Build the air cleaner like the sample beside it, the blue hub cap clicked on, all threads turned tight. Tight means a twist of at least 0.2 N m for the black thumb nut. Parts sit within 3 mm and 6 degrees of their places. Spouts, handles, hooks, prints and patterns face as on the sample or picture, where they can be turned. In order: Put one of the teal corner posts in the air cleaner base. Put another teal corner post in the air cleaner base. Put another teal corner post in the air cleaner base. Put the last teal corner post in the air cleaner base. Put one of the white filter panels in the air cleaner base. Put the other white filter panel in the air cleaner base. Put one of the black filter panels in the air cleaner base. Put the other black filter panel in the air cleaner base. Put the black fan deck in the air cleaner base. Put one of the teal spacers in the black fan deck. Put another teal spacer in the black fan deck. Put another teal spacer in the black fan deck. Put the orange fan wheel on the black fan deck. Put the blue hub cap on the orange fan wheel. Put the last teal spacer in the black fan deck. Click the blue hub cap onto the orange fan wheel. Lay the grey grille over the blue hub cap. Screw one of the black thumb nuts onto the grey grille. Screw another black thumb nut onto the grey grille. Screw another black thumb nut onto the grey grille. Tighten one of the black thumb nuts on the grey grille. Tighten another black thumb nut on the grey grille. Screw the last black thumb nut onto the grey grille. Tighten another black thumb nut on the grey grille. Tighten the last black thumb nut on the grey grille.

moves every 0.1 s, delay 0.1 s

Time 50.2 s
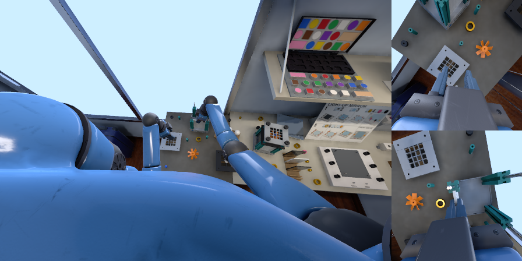C563 R501699370471596504514500599005e539626293 L460688340527596512540500408041e452648255

hold
hold
hold
R500500499500500500516
hold
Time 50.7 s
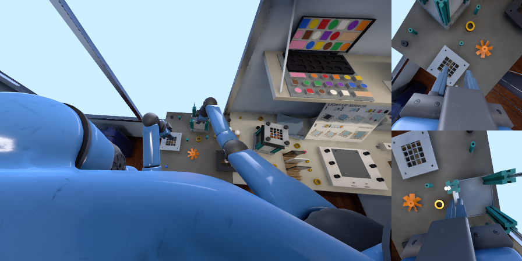C563 R501701370471596504514500599005e539626293 L460688340527596512540500408041e452648255

hold
hold
hold
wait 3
R500488500
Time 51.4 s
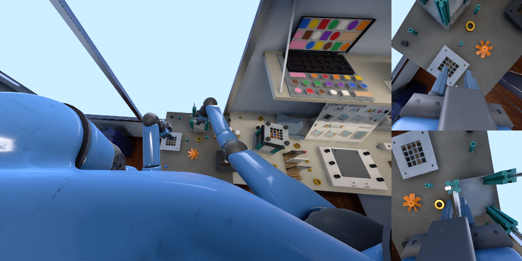C563 R501701370471596504514500599021e539626293 L460688340527596512540500408041e452648255

R501477498
R503479483500499500500
R507487466500498501500
R517495456500498501500
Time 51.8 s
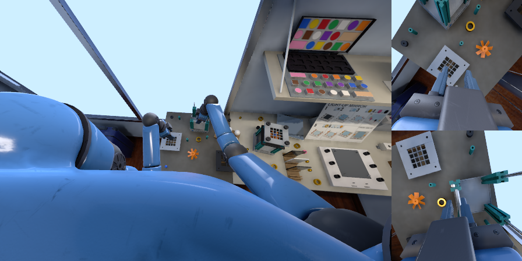C563 R502693365471596504513500599021e542633283 L460688340527596511540500408041e452648255

R528498454500498501500
R535501456499497500500
R539503460499496500500 L500500500
R542504463499496499500
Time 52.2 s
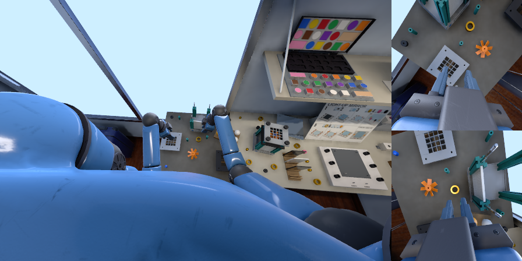C563 R515692347470595503509500600021e549643265 L460688340527596512540500408041e452648255

R544504465500496498500
R545504466500496498500
R545504466499495499500
R545504465499495499500
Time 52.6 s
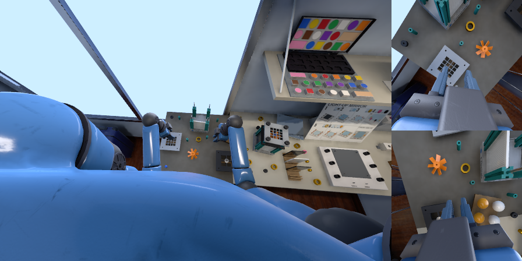C563 R534694331471596501503500600021e555647250 L460688340527596512540500408041e452648255

R545505465500494499500
R540505461500494500500
R533504458499494500500
R520503461499495500500
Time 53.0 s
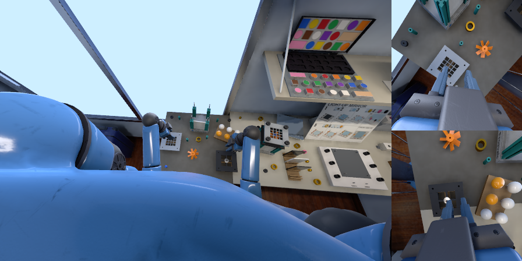C563 R552695315471596499495500600021e555649236 L460688340527596512540500408041e451648255

R507502469500496500500
R501501482
R500501494
R500501500499500500500
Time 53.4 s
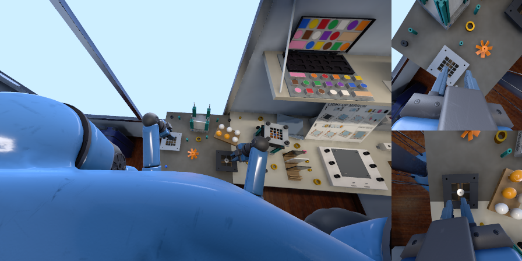C563 R556696305471596498490499600021e554649229 L460688340527596512540500408041e452648255

hold
hold
B501495499
B503487496
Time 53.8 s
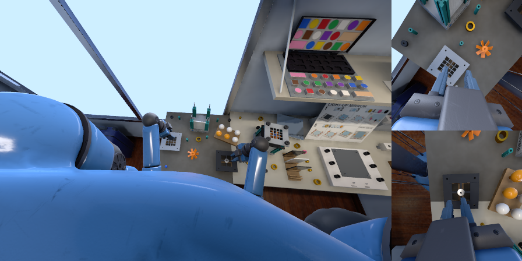C563 R556696305471596497490500600021e554649229 L460688340527596512540500408041e452648255

L501499499500501500500 B506478493
B508469491
B510460488
B511453486
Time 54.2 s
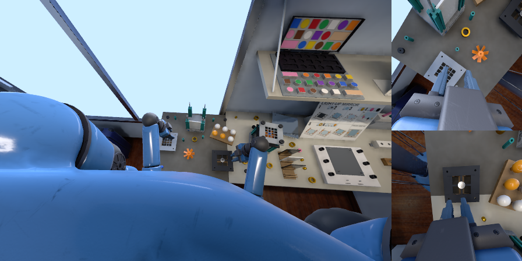C563 R557696305471596497490500600021e558649229 L460688340528595511539500408041e456648255

B512447484
B513443483
B515439481
B515436481
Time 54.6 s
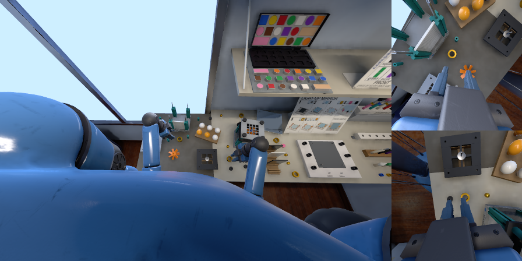C563 R556696305471596497490500600021e557649229 L460688340527596511539500408041e456648255

B515434480
B515434480
B515435480
B515438481
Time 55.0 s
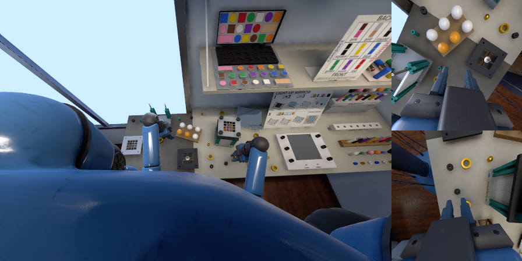C563 R556696305471596497490500600021e554649229 L460688340527596511539500408041e452648255

B514441482
B513446484
B511452486
B510459487
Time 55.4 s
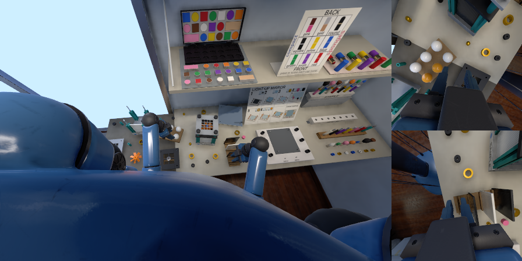C563 R556696305471596497490500600021e555649229 L459688340527596511539500408041e453648255

L498500500 B508467490
B506475492
B504484495
B502493498
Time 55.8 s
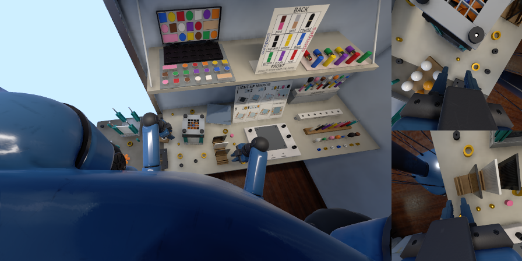C563 R555696305470595497490500600021e553649229 L459688340527596511539500408041e451648255

hold
hold
hold
hold
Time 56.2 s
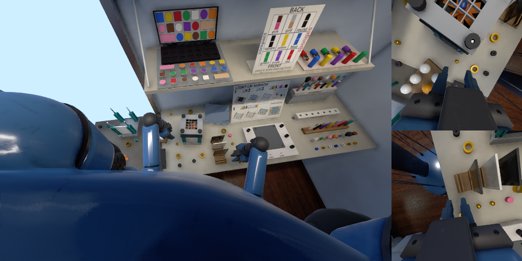C563 R556696305471596497490500600021e554649229 L460688340527596511539500408041e452648255

hold
L506488495501501498483 B500500500
L510476489502501495500
L518470482503502493500
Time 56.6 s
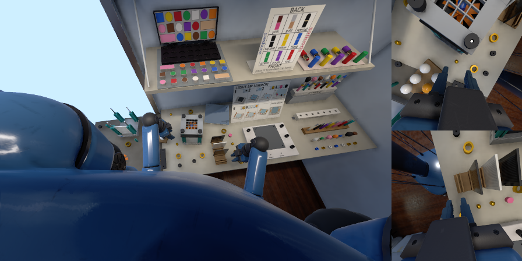C563 R556696305471596497490500600021e553649229 L460685338529595512539500408041e451648253

L528468478503503492500
L539473476503503491500
L547481478503503491500
L552490482502503492500
